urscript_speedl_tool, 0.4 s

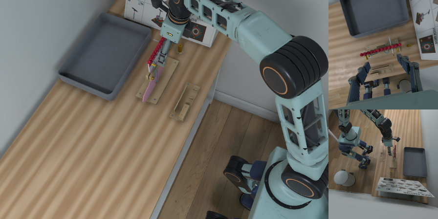R -8 829 637, -18 98 9, 42 -1 91, 94. Base. Camera 1825, -2 89 45, 100 3 0

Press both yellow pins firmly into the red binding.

speedl(in_tool([-0.003, -0.001, 0.053, 0.00, 0.00, 0.00]), a=5)
rq_move(68)
set_base([0.000, 0.000, 0.000])
